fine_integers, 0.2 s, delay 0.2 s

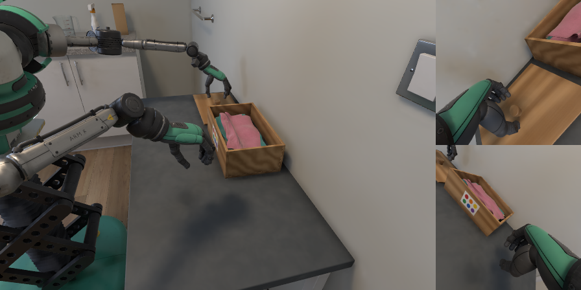R 523 -236 918, 20 -1 -98, 95 24 20, 28, tips 15 26 125, 21 68 125, 4 68 125, -12 69 122, -28 70 110. L 716 301 849, 0 1 -100, -97 26 0, 57, tips 15 -11 124, 21 -82 125, 4 -83 125, -13 -83 122, -27 -86 110. Base. Camera 452 -741 1312, 21 80 -56, 97 -24 2
52287,-23591,91820,18311,23388,1816,2750,1462,2561,12473,2105,6807,12548,399,6816,12545,-1226,6860,12154,-2787,7016,10966,71615,30101,84881,-19062,24933,74,5651,1515,-1109,12441,2085,-8246,12518,425,-8274,12510,-1256,-8310,12153,-2734,-8553,10951,0,0,0

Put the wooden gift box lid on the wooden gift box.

52284,-23587,91826,18311,23387,1816,2726,1459,2572,12473,2101,6836,12549,407,6837,12544,-1224,6866,12151,-2782,7035,10967,71626,30134,82917,-19167,24843,67,5666,1518,-1089,12440,2082,-8265,12519,429,-8281,12507,-1253,-8329,12155,-2730,-8550,10953,13,1,-3
